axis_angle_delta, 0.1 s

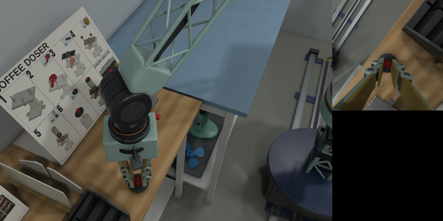R 612 676 838, 0 0 -100, 87 50 0, 20. Camera 368 1021 1629, 27 -58 -77, -91 -41 0

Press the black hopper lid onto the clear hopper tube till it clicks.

rotation: 0.85 -0.51 0.09 0.1; gripper: 1.0
